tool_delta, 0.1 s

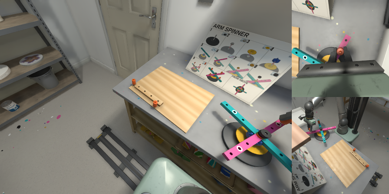R 524 361 183, 15 96 26, 86 0 -51, 20. Base. Camera 491, 0 78 62, 100 0 0

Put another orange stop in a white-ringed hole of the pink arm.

R499500503500500500491 B500500500
